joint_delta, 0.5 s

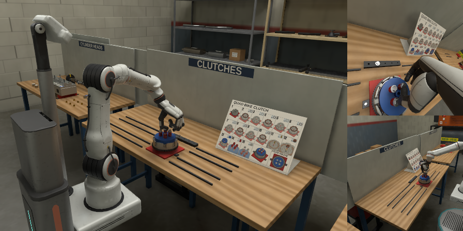R joints -23 -1 113 -51 68 59, 545 120 118, -10 6 -99, 76 -63 -12, 7, tips 24 46 154, 25 88 157, 9 61 105, -14 57 93, -30 56 85. Torso joints 389. Base. Camera -380 -932 755, 62 69 -36, 75 -66 2

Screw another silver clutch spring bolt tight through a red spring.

R558401628648182219493t500503500i501491500m500501500l500500500 B500500500
